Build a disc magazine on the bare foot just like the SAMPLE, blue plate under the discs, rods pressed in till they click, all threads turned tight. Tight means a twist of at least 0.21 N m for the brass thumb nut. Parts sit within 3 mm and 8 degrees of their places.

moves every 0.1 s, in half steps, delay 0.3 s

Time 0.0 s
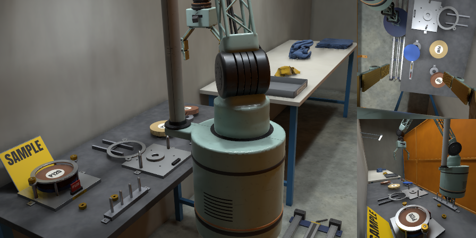C522 R524609691500600500417500556176e534441608

hold
B500500501
B502500505
B504500511
B506500518
B508500524
B510500529
B513499534
B515499540
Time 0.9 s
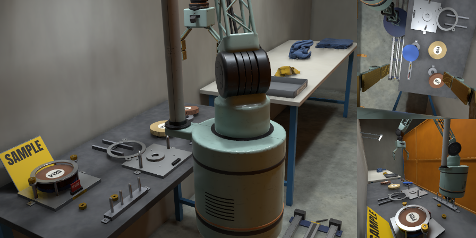C522 R522609692500600500416500554176e532441609

B518499546
B521498550
B524496555
B526495559
B529494564
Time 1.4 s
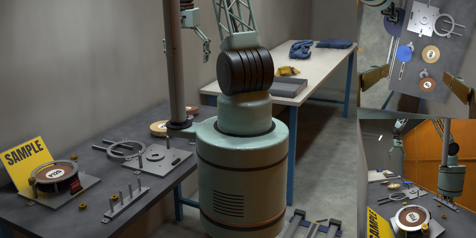C522 R503609694500600500409500542176e525441613

B532491568
B535488572
B537486576
B539483579
B540480582
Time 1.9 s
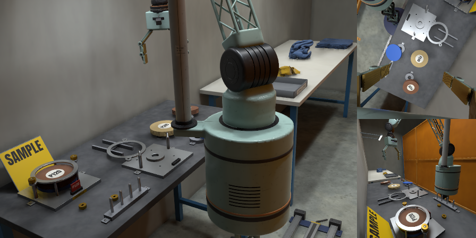C522 R476609693501600500402501522176e515441619

B542476585
B542472586
B542468588
B541464589
B540461591
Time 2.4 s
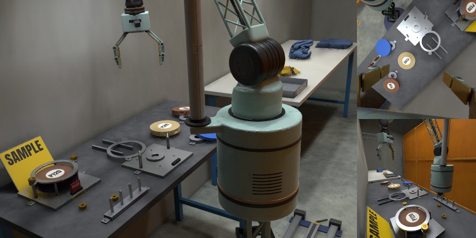C522 R449609685501600501400501493176e507441624

B539458592
B536455591
B532452592
B528452591
B525451590
